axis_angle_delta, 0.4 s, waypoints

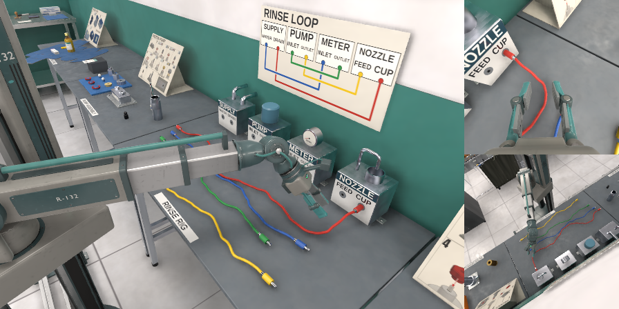R 620 593 114, 64 23 -73, 33 -94 0, 39. Base. Camera 800 -63 726, -50 66 -56, 79 61 0

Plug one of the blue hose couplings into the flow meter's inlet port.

position: -3.9 -5.7 -2.8; rotation: 0.00 0.01 -1.00 28.6
base: 0.0 0.0 0.0
